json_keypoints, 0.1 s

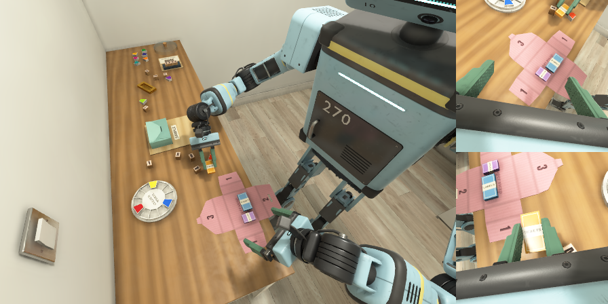R 415 -269 876, 22 68 -70, 95 -30 0, 29. L 431 56 988, 17 -73 -67, -98 -22 -1, 110. Base. Camera 621 171 1573, -34 -51 -79, -83 55 0
{"right": {"points": [389.5, -350.4, 960.3, 392.0, -261.6, 876.0, 438.9, -276.4, 876.2]}, "left": {"points": [410.2, 143.4, 1067.9, 367.1, 41.9, 987.5, 493.9, 70.6, 988.4]}, "base": [0.0, 0.0, 0.000]}

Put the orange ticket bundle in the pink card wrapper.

{"right": {"points": [394.6, -290.2, 956.0, 396.6, -201.8, 871.6, 441.2, -215.0, 871.7]}, "left": {"points": [410.3, 143.5, 1067.7, 367.2, 42.0, 987.3, 494.0, 70.7, 988.2]}, "base": [0.0, -0.1, 0.000]}
